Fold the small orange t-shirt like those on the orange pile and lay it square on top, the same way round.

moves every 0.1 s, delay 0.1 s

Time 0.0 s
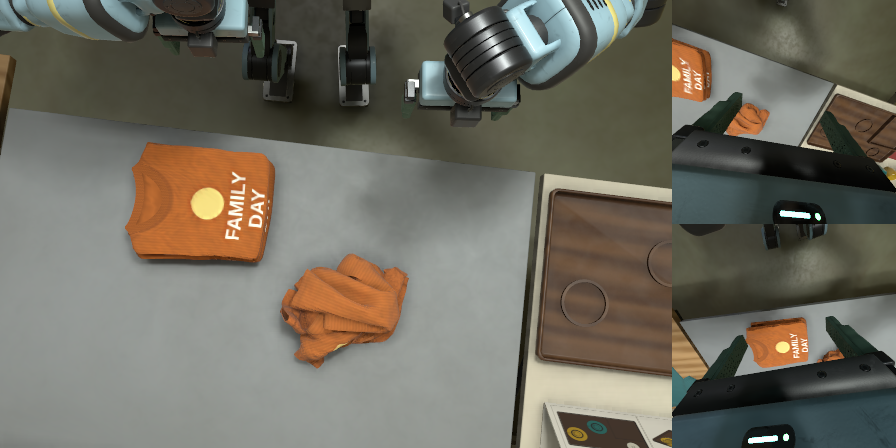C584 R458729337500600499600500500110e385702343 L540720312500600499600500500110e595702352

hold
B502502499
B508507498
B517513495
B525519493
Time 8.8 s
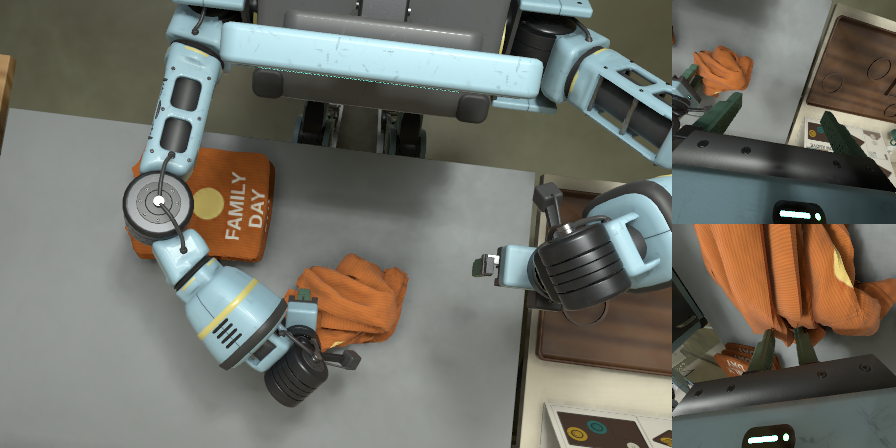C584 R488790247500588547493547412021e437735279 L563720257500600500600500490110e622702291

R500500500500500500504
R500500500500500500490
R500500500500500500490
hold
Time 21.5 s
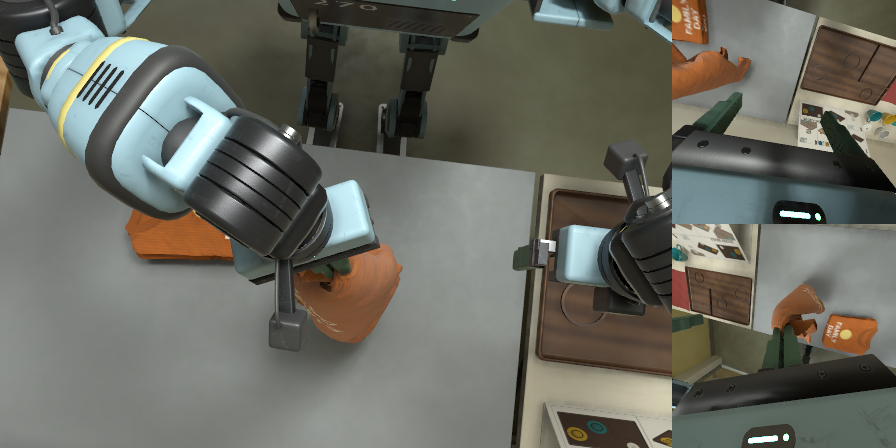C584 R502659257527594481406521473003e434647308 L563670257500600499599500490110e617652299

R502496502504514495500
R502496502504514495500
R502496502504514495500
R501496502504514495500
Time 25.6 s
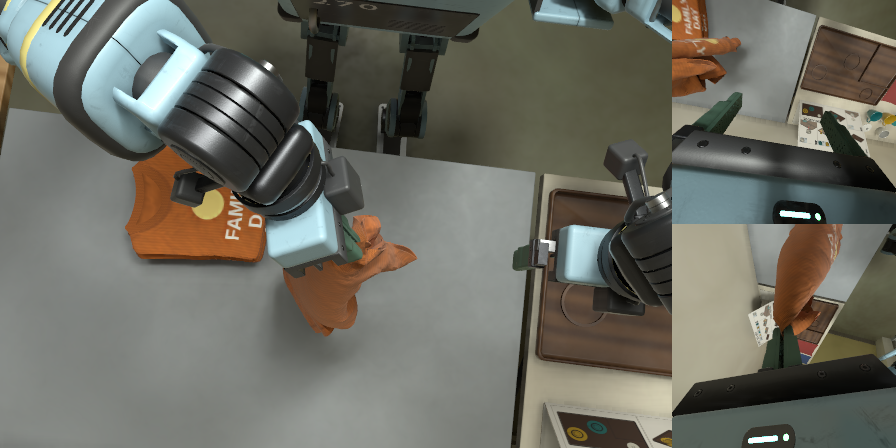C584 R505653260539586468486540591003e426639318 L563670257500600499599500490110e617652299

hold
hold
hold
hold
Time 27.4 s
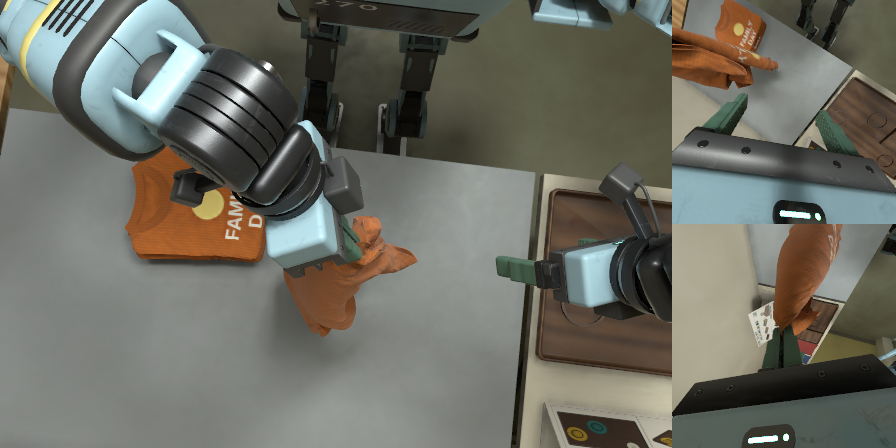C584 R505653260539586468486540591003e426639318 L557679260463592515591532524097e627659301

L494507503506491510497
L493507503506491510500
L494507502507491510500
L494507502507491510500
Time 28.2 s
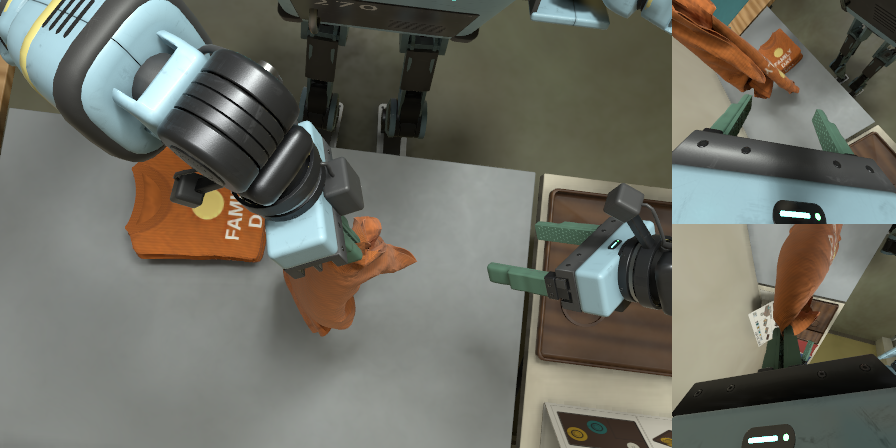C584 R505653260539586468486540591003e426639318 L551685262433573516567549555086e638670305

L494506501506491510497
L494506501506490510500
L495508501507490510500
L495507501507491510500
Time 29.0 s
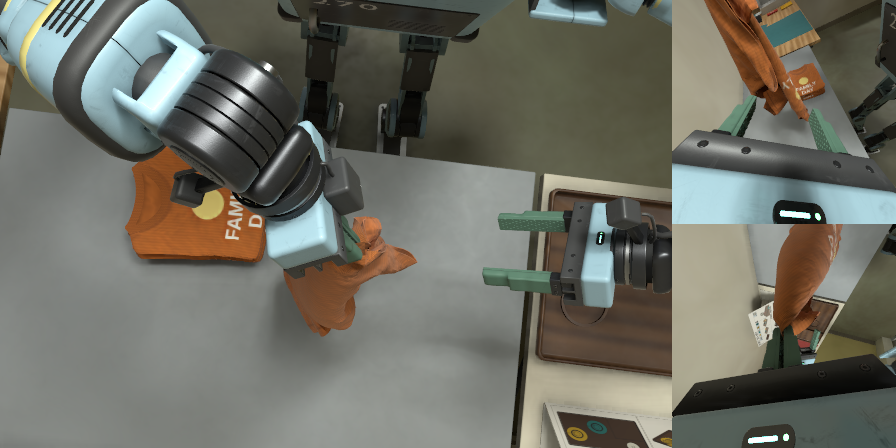C584 R505653260539586468486540591003e426639318 L546691263411545506531552580075e648681314

L496506501507491510497
L496506501507491510500
L495507501507490510500
L496507500506490510500
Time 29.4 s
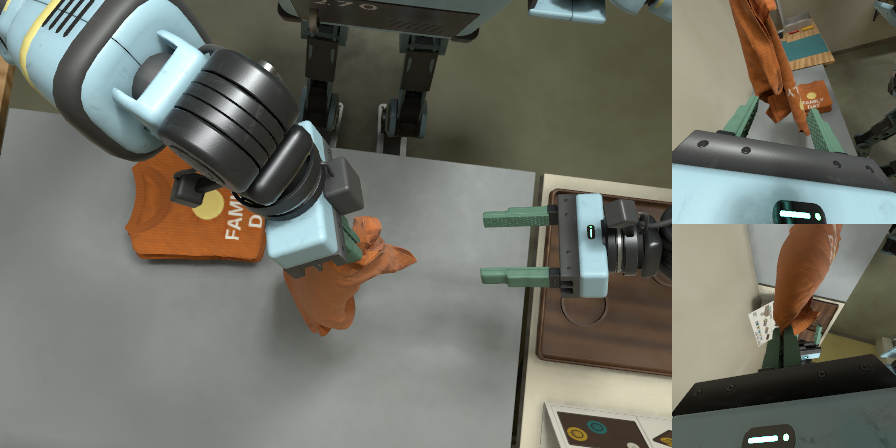C584 R505653260539586468486540591003e426639318 L544694264405531497512547588069e651686318

L496507500506491510495
L496507500506491510500
L496506500507491510500
L497505501506492509500
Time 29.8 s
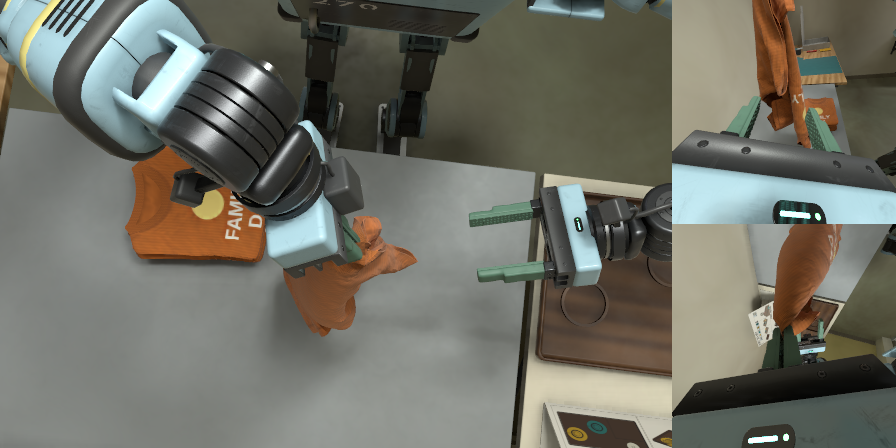C584 R505653260539586468486540591003e426639318 L542697264403517485492538592064e654691322

L498505500505493508497
L498505500504494506500
L498503500502496504500
L499501500
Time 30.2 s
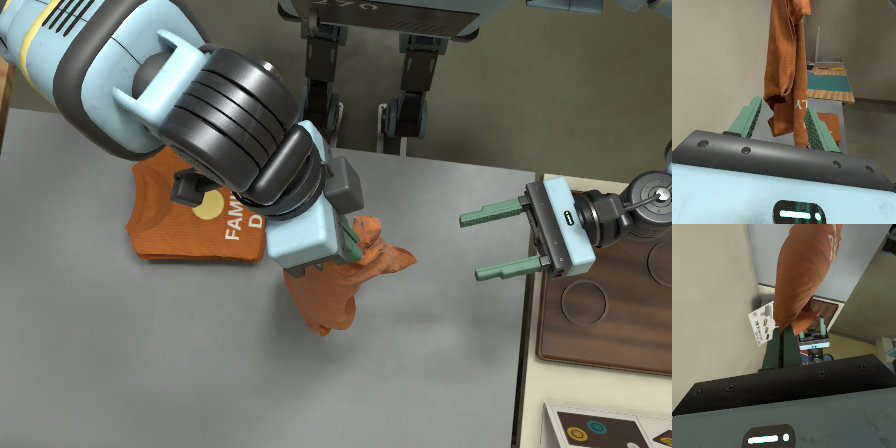C584 R505653260539586468486540591003e426639318 L541699264403507475478529593061e655695324

hold
hold
L500500500501500500500
hold
L500500500500500500500
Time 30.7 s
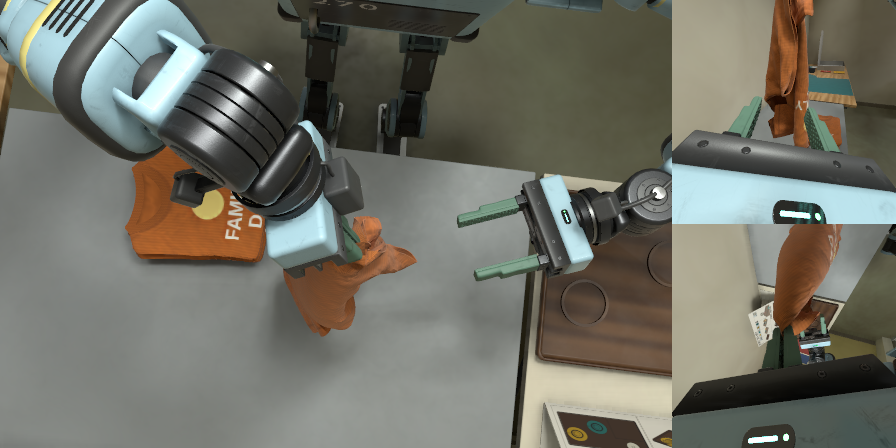C584 R505653260539586468486540591003e426639318 L541699264404505474476528593061e655696324

hold
hold
L496500499
L490500498500500500496
L484501496
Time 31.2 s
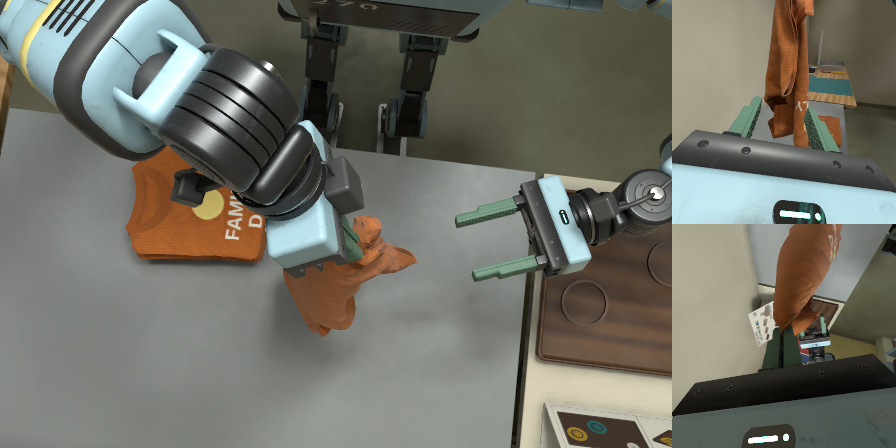C584 R505653260539586468486540591003e426639318 L539699263404505474476528593061e655696323

L480502495500500500496
L476502494
L473501493
L474501493
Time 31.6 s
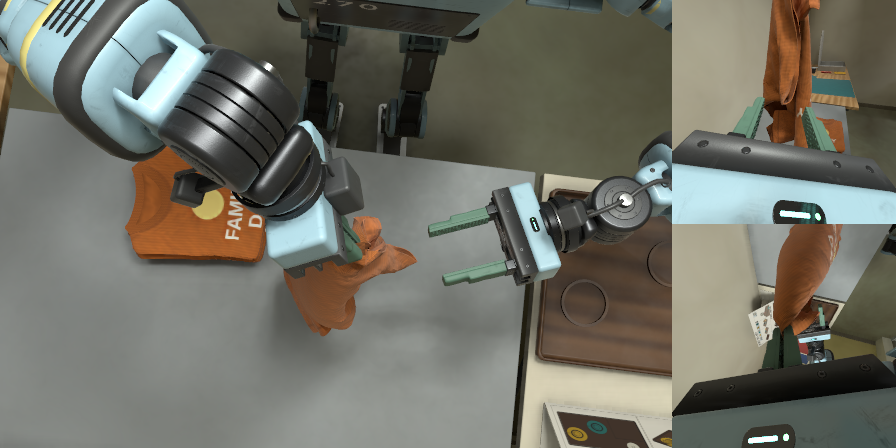C584 R505653260539586468486540591003e426639318 L530700261404505474476528593054e650696315

L477502494500500500496
L483502496
L489501497
L495500499
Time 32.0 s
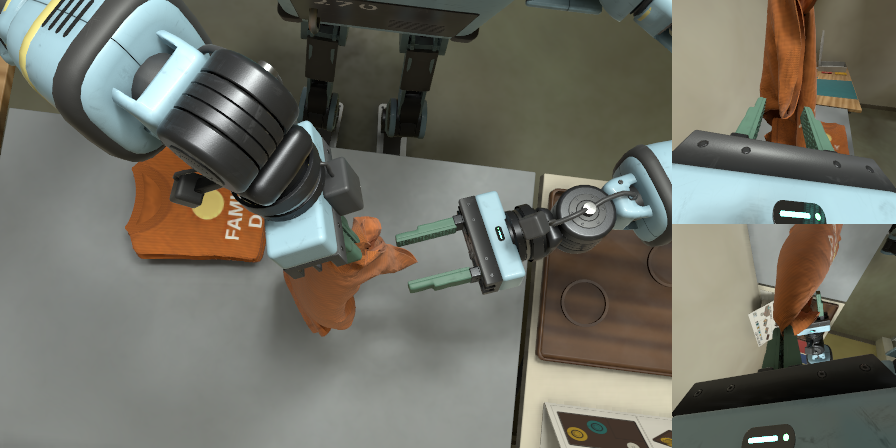C584 R505653260539586468486540591003e426639318 L521701258404505474476528593050e644695306

hold
hold
hold
L500500499500500500488
hold
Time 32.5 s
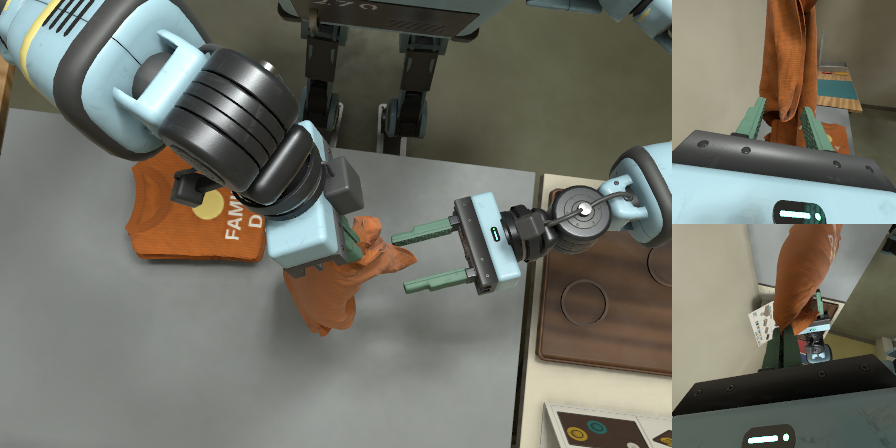C584 R505653260539586468486540591003e426639318 L520701258404505474476528593050e643695305

L500500500
hold
L500500500500500500487
hold
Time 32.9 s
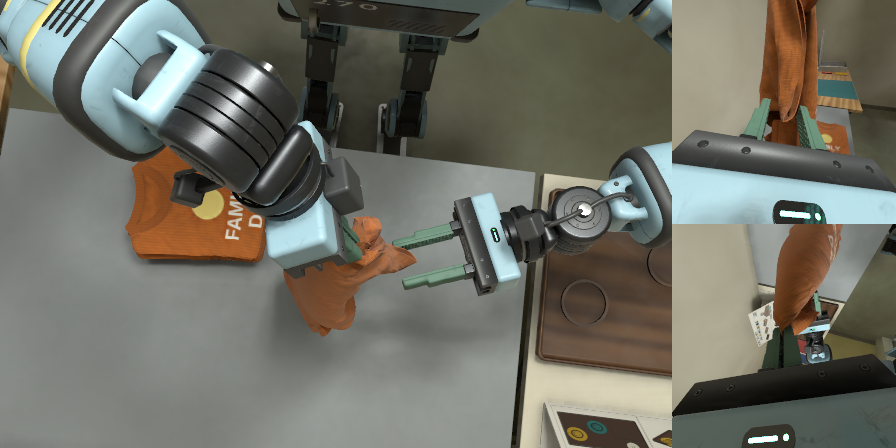C584 R505653260539586468486540591003e426639318 L520701258404505474476528593038e643695305

hold
hold
L500500501500500500488
hold
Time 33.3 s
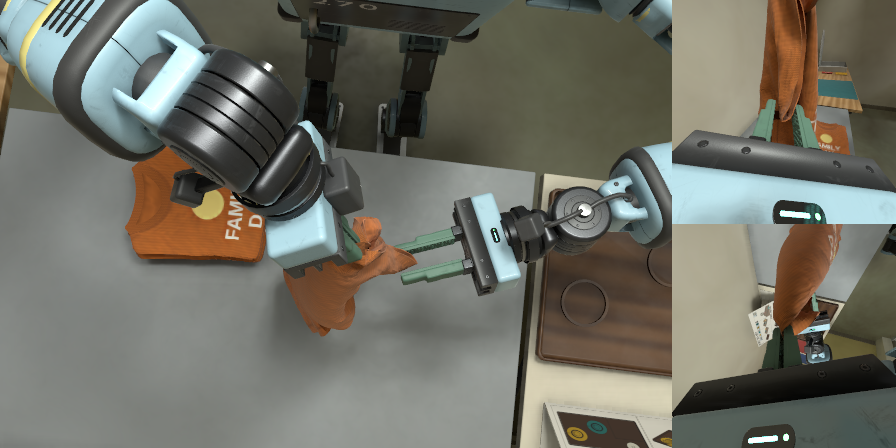C584 R505653260539586468486540591003e426639318 L520701258404505474476528593018e643695305

hold
L500500499500500500494
L500500499500500500494
L500500500500500500495
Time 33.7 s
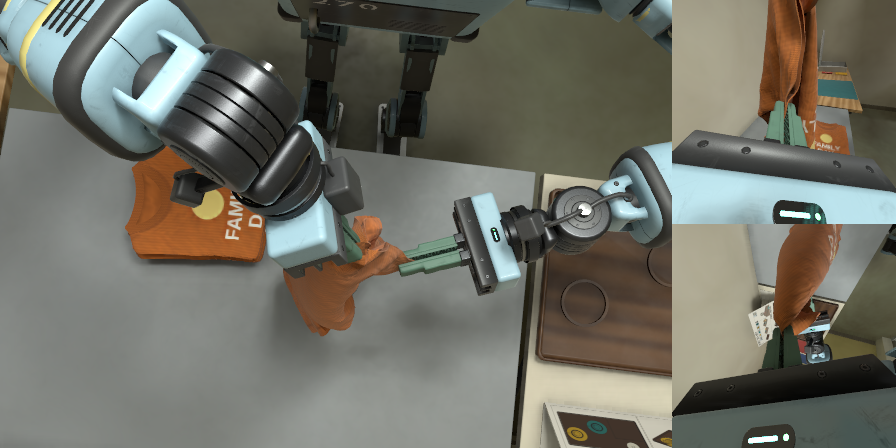C584 R505653260539586468486540591003e426639318 L520701258404505474476528593004e643695305

hold
hold
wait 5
R498501500 L502497500500501498500
R496503501500501499500 L505494500500501496500
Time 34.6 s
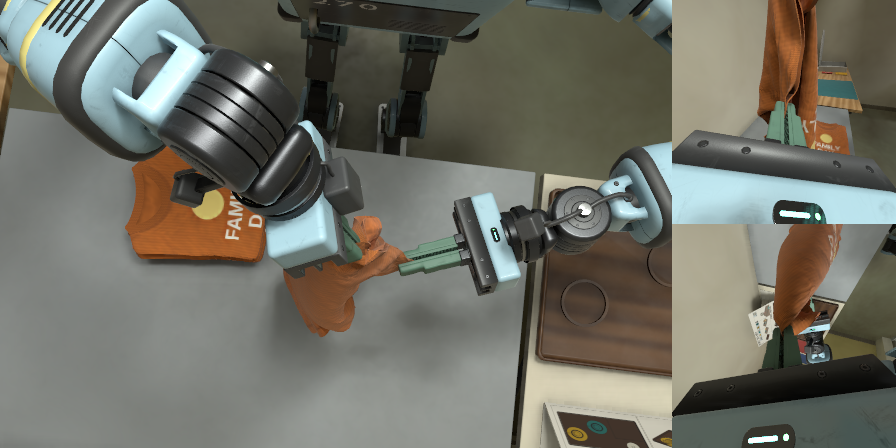C584 R505653260539586468486540591003e426639318 L520701258404505474476528593003e643695305

R495505501 L509491499500501493500
R493506501501502498500 L511489499500501490500
R492507502501502498500 L514486498500501488500
R491508502501502498500 L515485498500501487500
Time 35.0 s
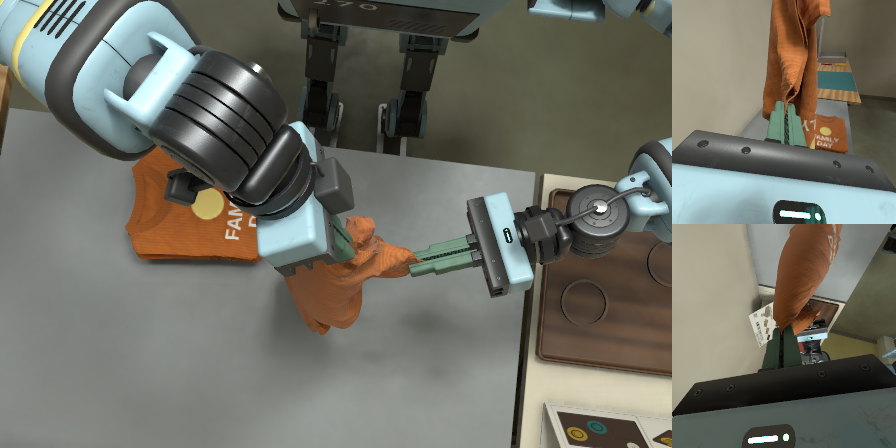C584 R503655260540586468488540591003e423641319 L524697258404514475480530593003e644683307

R491509502501502498500 L516484498500501486500
R490509501501502498500 L517482498500501486500
R490509501502502498500 L518481498500501486500
R491509501502502497500 L517482499501501485500e496474514
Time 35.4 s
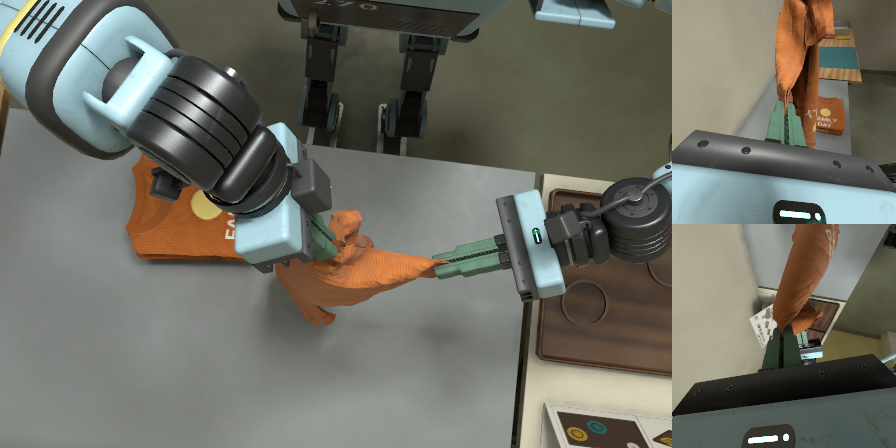C584 R498658261542585468492539592003e418643320 L531690257408533477488533594003e643665315

R491509502501502497500 L517482499501501485500e495480510
R490508502501502498500 L517482498500501486500e496486507
R490507502501502498500 L517482498500501487500e496490504
R491509501501502498500 L517483499500501486500e494489502
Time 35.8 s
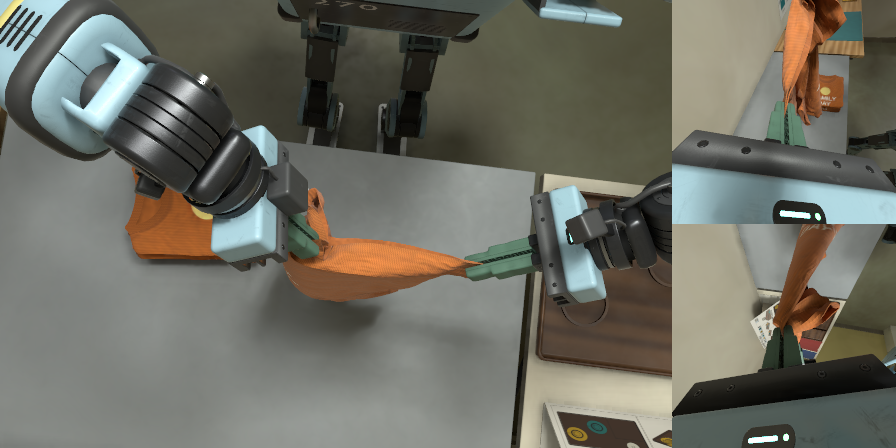C584 R495662261544584468495537593003e412646321 L538683257416550478495533594003e641656320

R491509501501502498500 L518482499500502486500e493490500
R490509502501502498500 L518482498500502486500e492491498
R490510501501502498500 L517485498501501487500e492494495
R491506500501502499500 L515485499500501489500e493495496
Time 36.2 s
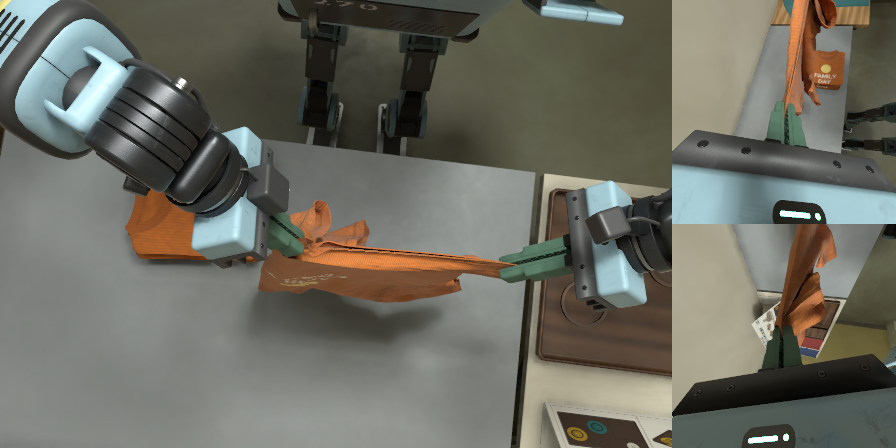C584 R490666262546583468500536593003e407649322 L546674256430568480505533594003e639652320

R492504500501502500500 L512489499500501491500e495496497
R493505500501502500500 L510493499500500494500e496498497
L507494499500500497500e499499499
L505499499
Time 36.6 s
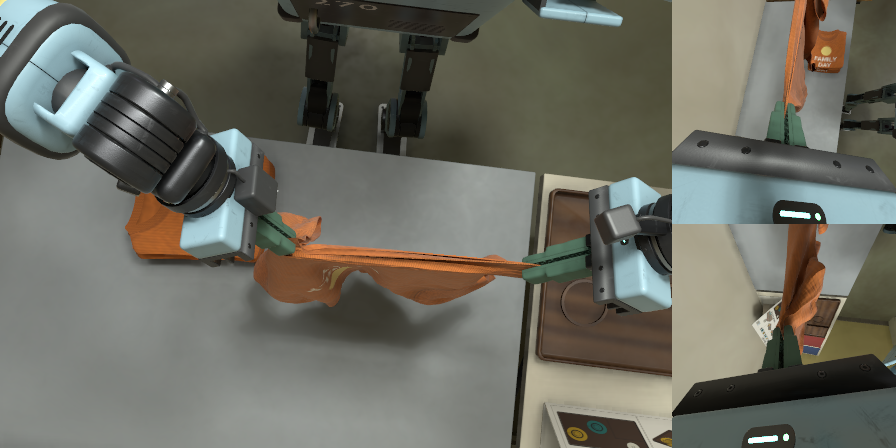C584 R489668262548582468502535594003e404651323 L551669256439577481510531594003e636650318

hold
hold
hold
hold
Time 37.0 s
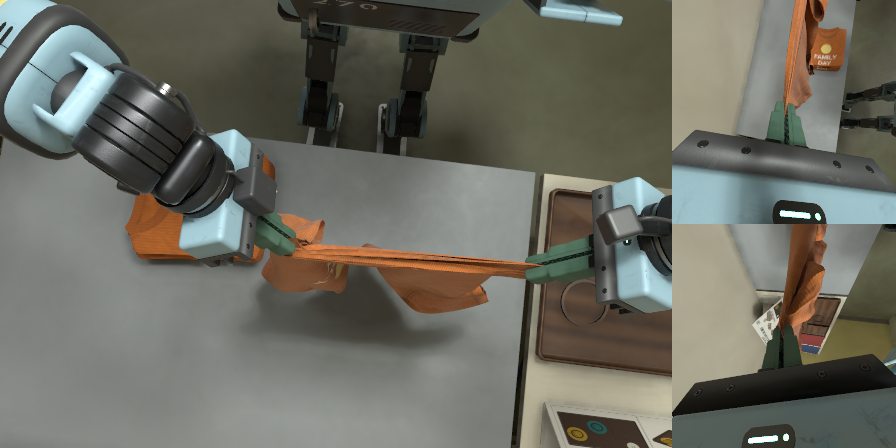C584 R489669262549581468502535594003e404651323 L551669256440577481510531595003e636650318

hold
hold
hold
hold
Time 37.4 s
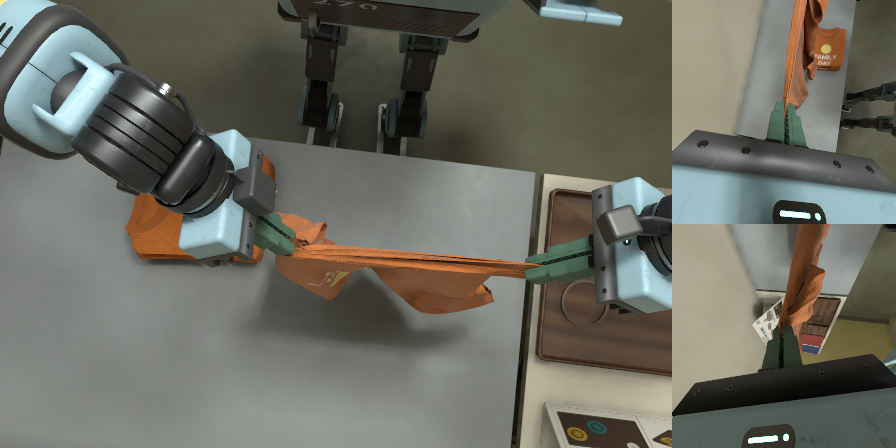C584 R489669262549581468502535594003e404651323 L551669256440577481510531595003e636650318

hold
hold
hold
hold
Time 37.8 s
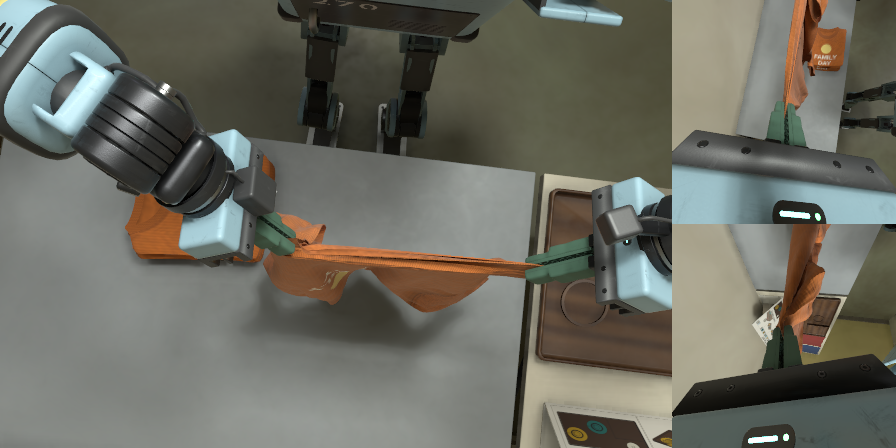C584 R489669262549581468502535594003e404651323 L551669256440577481510531595003e636650318

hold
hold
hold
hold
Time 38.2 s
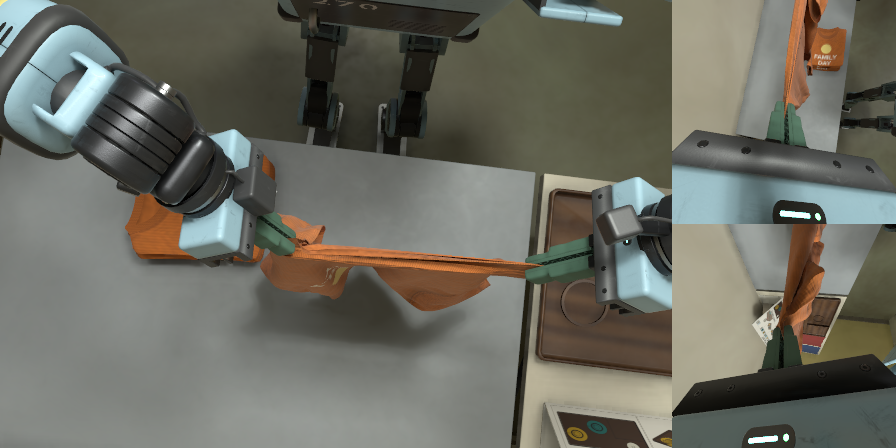C584 R489669262549581468502535594003e404651323 L551669256440577481510531595003e636650318

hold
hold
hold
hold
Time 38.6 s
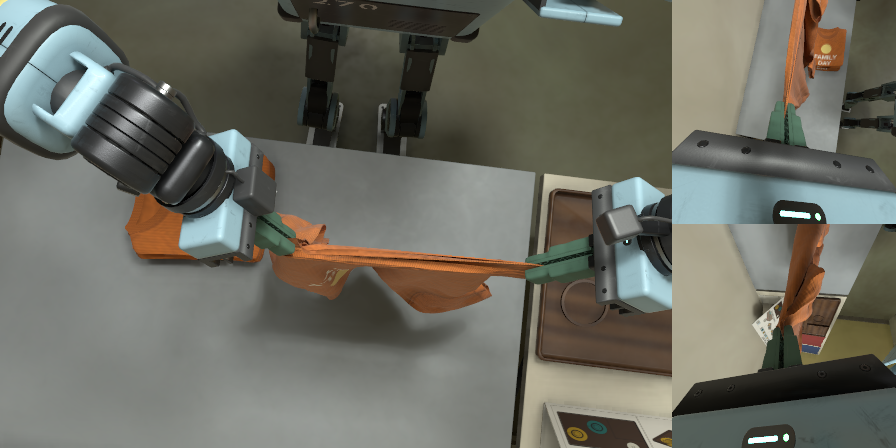C584 R489669262549581468502535594003e404651323 L551669256440577481510531595003e636650318

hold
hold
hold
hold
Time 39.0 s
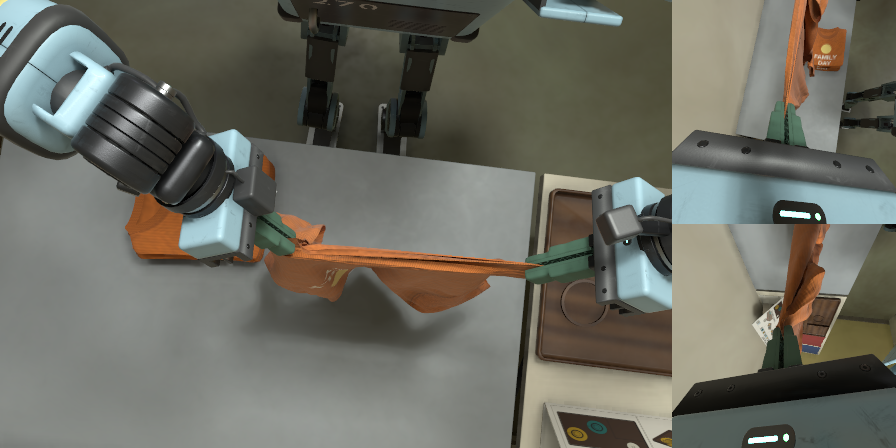C584 R489669262549581468502535594003e404651323 L551669256440577481510531595003e636650318

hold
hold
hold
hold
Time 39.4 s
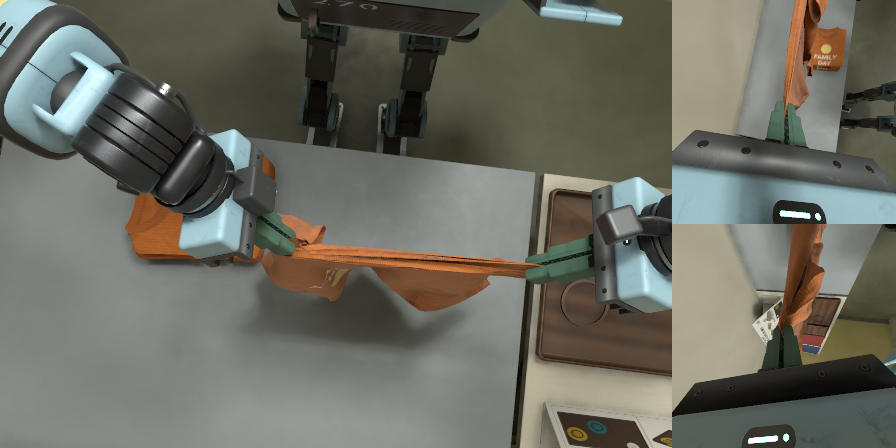C584 R489669262549581468502535594003e404651323 L551669256440577481510531595003e636650318

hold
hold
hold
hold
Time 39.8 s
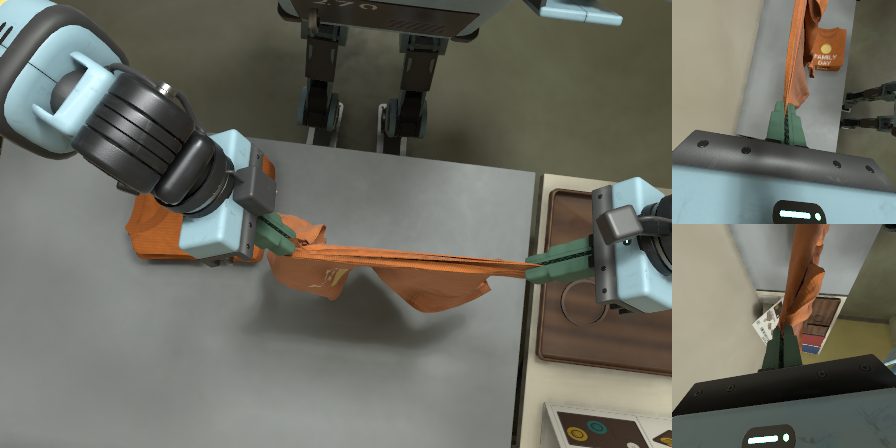C584 R489669262549581468502535594003e404651323 L551669256440577481510531595003e636650318

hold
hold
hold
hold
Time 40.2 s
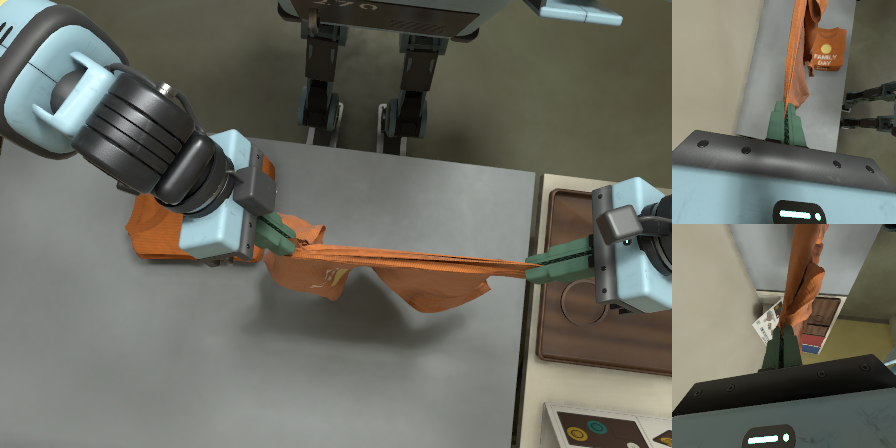C584 R489669262549581468502535594003e404651323 L551669256440577481510531595003e636650318

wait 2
R497500499
R500500499
R502500499
R502500499
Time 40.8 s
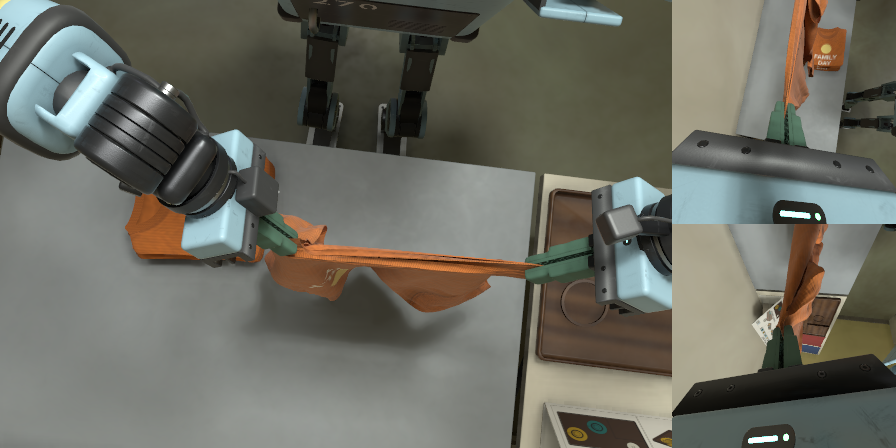C584 R489669262548582469502535594003e404651323 L551669256440578481510531595003e636650318

R500500499
hold
hold
hold
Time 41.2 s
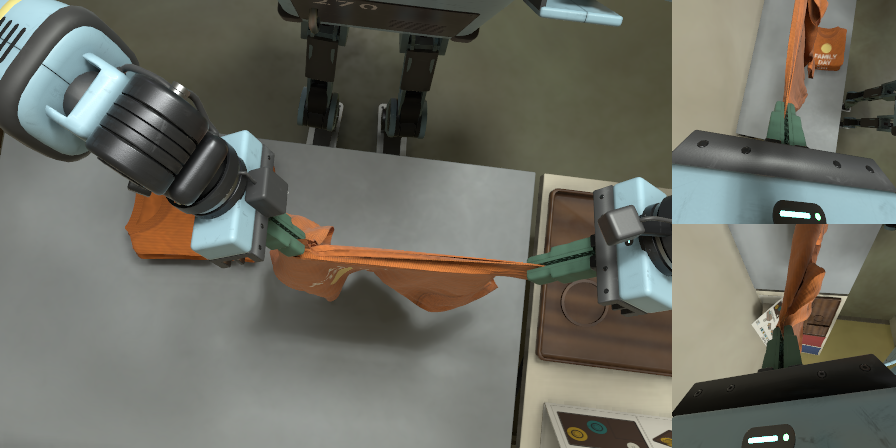C584 R491669262548582468502535594003e406651322 L551669256440578481510531595003e636650318

R497500499
hold
hold
hold
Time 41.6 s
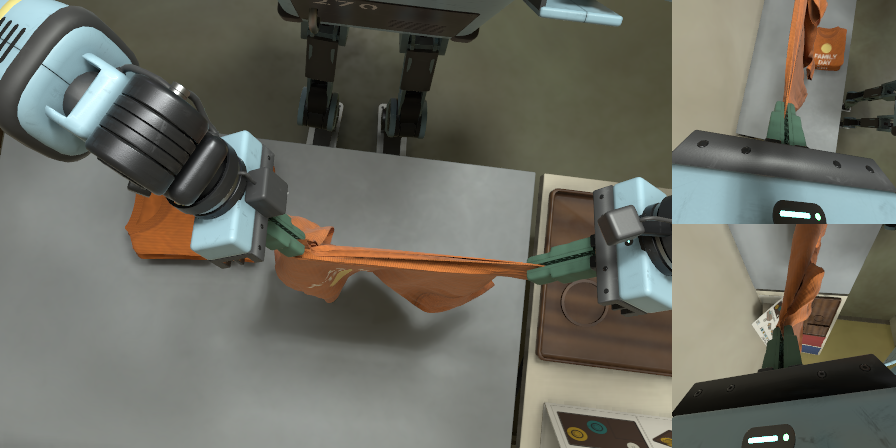C584 R491669262548582468502535594003e406651322 L551669256440578481510531595003e636650318

hold
hold
hold
hold
